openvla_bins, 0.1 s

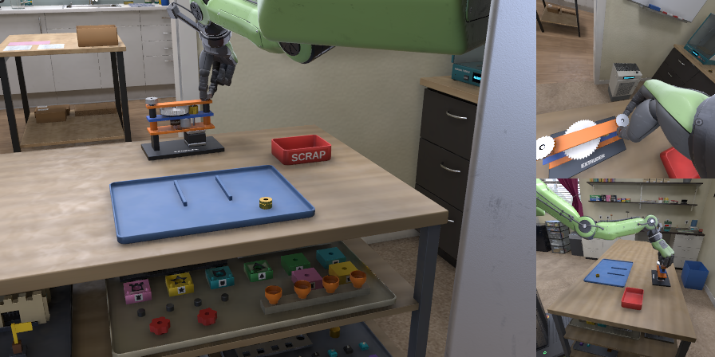R -134 -191 1228, -25 91 33, 35 -23 91, 11, tips 14 28 124, 15 63 125, 6 44 70, -10 40 62. Base. Camera 1245, -1 -93 -36

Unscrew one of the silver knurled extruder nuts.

128 128 128 126 103 101 0 128 128 128 128 127 128 128 128 127 128 128 127 128 128 128
